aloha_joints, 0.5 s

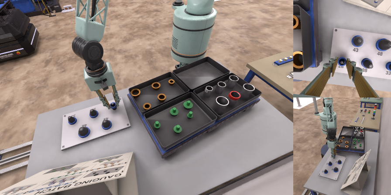R joints 152 57 92 0 31 -62, -720 -396 66, 1 1 -100, -100 0 -1, 37. Torso joints 223. Base. Camera -647 -920 666, 16 62 -77, 94 -32 -7
[2.654, 0.999, 1.603, -0.007, 0.548, -1.079, 0.21, 0.223, 0.000, 0.000, 0.000]

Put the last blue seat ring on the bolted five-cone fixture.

[2.654, 1.028, 1.603, -0.006, 0.512, -1.080, 0.00, 0.223, 0.000, 0.000, 0.000]
